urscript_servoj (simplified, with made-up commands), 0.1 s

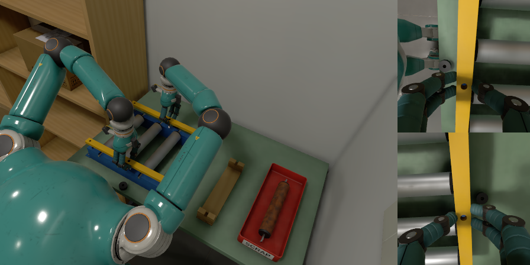R joints 141 38 -93 73 115 -87 62, 558 8 109, 1 1 -100, 100 0 1, 16, tips 0 -17 145, 12 16 146, -12 16 146. L joints 148 48 -82 128 -62 78 108, 305 6 105, 1 0 -100, 100 1 1, 16, tips 0 17 145, 12 -16 146, -12 -15 145. Torso joints 334. Base. Camera -118 -433 861, 64 29 -71, 49 -87 9
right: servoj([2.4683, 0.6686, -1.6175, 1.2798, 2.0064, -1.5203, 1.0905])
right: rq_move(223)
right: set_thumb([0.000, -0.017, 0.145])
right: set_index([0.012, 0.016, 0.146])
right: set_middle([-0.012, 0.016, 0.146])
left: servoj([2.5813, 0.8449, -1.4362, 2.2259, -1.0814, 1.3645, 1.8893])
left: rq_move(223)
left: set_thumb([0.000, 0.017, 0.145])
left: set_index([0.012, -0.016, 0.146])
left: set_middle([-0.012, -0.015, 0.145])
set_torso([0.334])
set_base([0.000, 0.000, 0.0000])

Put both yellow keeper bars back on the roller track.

right: servoj([2.4575, 0.6661, -1.6180, 1.2820, 2.0045, -1.5179, 1.0920])
right: rq_move(252)
right: set_thumb([0.000, 0.005, 0.134])
right: set_index([0.012, -0.003, 0.138])
right: set_middle([-0.012, -0.002, 0.138])
left: servoj([2.5696, 0.8416, -1.4462, 2.2350, -1.1031, 1.3536, 1.8961])
left: rq_move(253)
left: set_thumb([0.000, -0.007, 0.133])
left: set_index([0.012, 0.004, 0.137])
left: set_middle([-0.012, 0.005, 0.136])
